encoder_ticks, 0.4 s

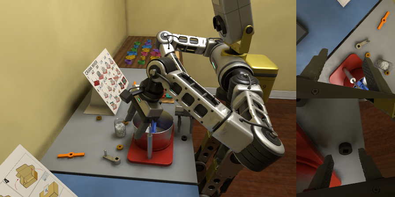R joints 101 -1 -128 128 -136 38 64, 214 76 43, 2 44 -90, -100 4 0, 46. L joints 87 84 -60 114 90 -96 -116, 407 389 301, 38 -1 -92, 51 -83 22, 64. Torso joints 467. Base. Camera 306 887 705, 9 -85 -52, -99 -11 0
3194,2042,595,3507,503,2478,2774,46,3040,3002,1369,3351,3073,959,726,64,467,0,0,2048

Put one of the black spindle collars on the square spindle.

3134,2007,568,3445,456,2470,2782,46,3038,3003,1368,3352,3072,962,726,64,468,0,0,2048
